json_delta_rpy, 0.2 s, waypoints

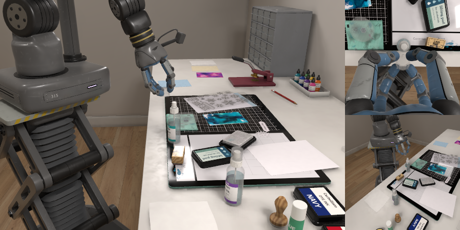R 346 173 160, 26 26 -93, 5 -96 -26, 19, tips 0 -16 122, 16 0 122, 0 17 122, -15 0 122. Camera 889 -380 408, -63 67 -38, 73 68 -1

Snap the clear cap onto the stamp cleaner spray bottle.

{"arm": {"position": {"x": 3.2, "y": 2.4, "z": -1.8}, "grip": 0.04, "thumb": {"thumb_x": 0.0, "thumb_y": 9.5, "thumb_z": -4.4}, "index": {"index_x": -13.3, "index_y": -1.0, "index_z": -6.2}, "middle": {"middle_x": 0.0, "middle_y": -15.1, "middle_z": -8.1}, "ring": {"ring_x": 12.2, "ring_y": -1.0, "ring_z": -6.1}}}
